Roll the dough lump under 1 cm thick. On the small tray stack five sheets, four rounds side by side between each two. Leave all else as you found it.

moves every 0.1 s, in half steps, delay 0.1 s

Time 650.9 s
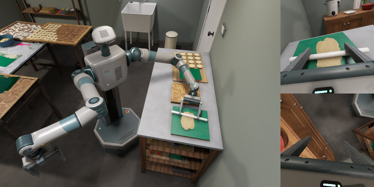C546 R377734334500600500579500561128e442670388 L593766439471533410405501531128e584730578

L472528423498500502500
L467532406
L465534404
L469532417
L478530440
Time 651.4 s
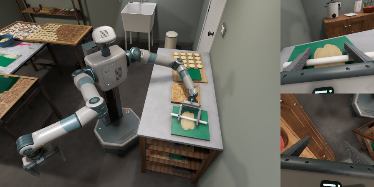C546 R378734334500600500579500561128e442670388 L587769422470530409405500531128e586735563

L491532481
L503534519
L518528561502500500500
L527524593
L533516612506502499500
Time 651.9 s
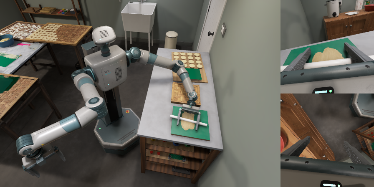C546 R377734334500600500579500561128e442670388 L587770421471533410405501531128e586733565

L534518618512502498500
L530518603514502498500
L523520582512502498500
L513524552
L506528531
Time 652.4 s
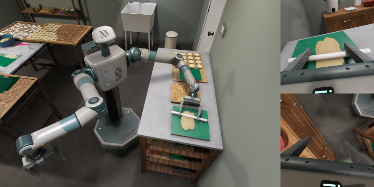C546 R377734334500600500579500561128e442670388 L593767438472538412405501531128e586727577

hold
hold
L499530510506500501500
hold
hold
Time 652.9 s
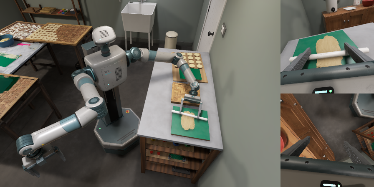C546 R377734334500600500579500561128e442670388 L594767441471538412405501531128e585726579

hold
hold
hold
hold
L497506506
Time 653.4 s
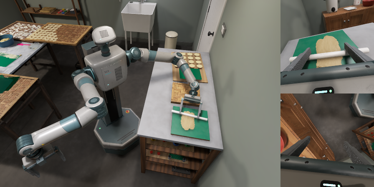C546 R377734334500600500579500561128e442670388 L594767441472538412405501531128e585726579

L496486499e509474495
L493478491e510476487
L489476478502500500500
L485484466494500501500
L482500457485500504500
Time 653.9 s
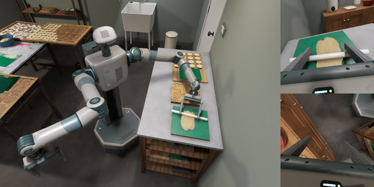C546 R378734334500600500579500561128e443670388 L593764439471540413405500531128e587723577

L482516457483500506500
L487528464485500504500
L491544477
L495556491
L500544512
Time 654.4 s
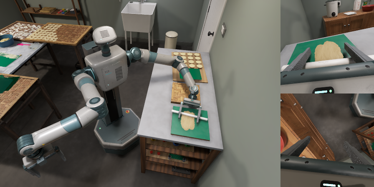C546 R378734334500600500579500561128e442670388 L590769431470531410405500532128e585734572

L507534535506500499500
L517528563510500497500
L524522586514500498500
L530514603512500498500
L531508607510500499500
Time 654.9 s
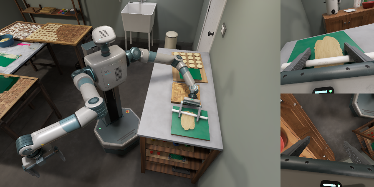C546 R377734333500600500579500561128e442670388 L593769440471537412405501531128e585728580

L525506592
L518508571506500501500
L510510544
hold
hold
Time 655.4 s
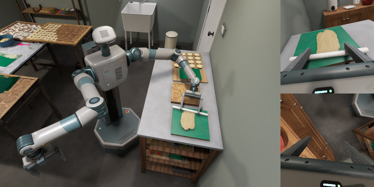C546 R378734334500600500579500561128e442670388 L598767454472540413405500531128e583723589

hold
hold
L493514493
L487514474502502500500
L477516446500502500500e513518451
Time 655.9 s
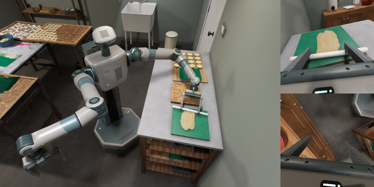C546 R378734334500600500579500561128e442670388 L598767454472539413405500531128e583723589

L472516425498502502500e513530439
L466514410492500503500e510542429
L466512408489500505500
L471510421487500504500
L478508442489500505500
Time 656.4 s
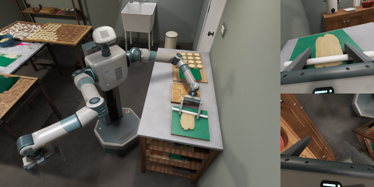C546 R378734334500600500579500561128e442670388 L592769438470535411405500532128e585731576

L487506466
hold
hold
hold
hold
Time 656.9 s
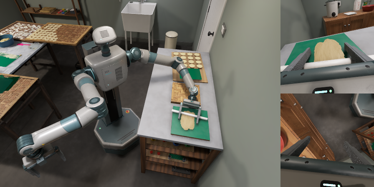C546 R378734334500600500579500561128e442670388 L590770431470531410405500531128e585733572

L498488502
L497472504500502498500
L499456508497510490500
L498444514497520477500
L497448520495534461500
